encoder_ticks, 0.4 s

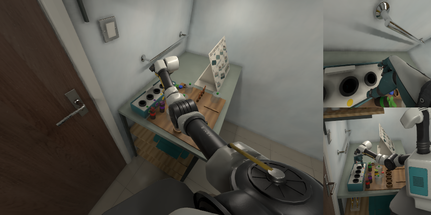R joints 60 14 44 3 -63 6, 708 -395 102, 2 -2 -100, 96 -26 3, 58, tips 15 -2 125, 15 98 126, 6 44 74, -10 40 66, -22 39 59. Torso joints 324. Base. Head -28 45. Camera 90 -42 623, 58 -33 -74, -47 -88 2
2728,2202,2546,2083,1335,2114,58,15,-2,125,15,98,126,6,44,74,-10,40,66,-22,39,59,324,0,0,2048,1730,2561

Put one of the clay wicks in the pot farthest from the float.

2690,2266,2656,2137,1265,2100,36,15,17,124,15,86,125,6,44,74,-10,40,65,-21,39,60,324,0,0,2048,1730,2561
